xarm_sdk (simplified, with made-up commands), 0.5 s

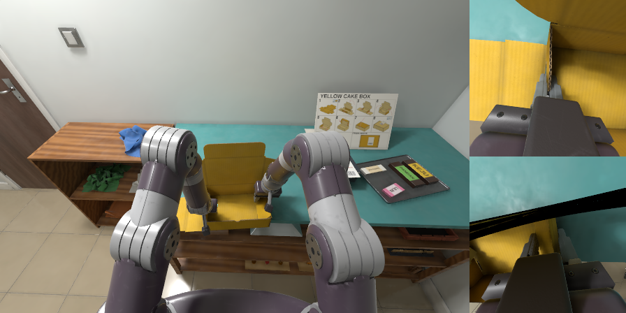R 506 -95 839, 22 13 -97, 9 -99 -11, 40. L 467 129 820, 47 2 -88, 2 -100 -1, 7. Base. Camera 22 2 1542, 72 2 -69, 3 -100 0
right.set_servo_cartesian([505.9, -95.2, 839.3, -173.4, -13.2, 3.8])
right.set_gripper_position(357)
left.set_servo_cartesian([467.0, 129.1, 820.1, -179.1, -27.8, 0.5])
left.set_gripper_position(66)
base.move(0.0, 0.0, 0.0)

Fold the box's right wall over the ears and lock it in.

right.set_servo_cartesian([507.1, -102.6, 824.8, -176.2, -19.4, 3.8])
right.set_gripper_position(282)
left.set_servo_cartesian([467.7, 128.3, 813.0, -179.3, -28.2, 0.2])
left.set_gripper_position(0)
base.move(0.0, 0.1, 0.0)
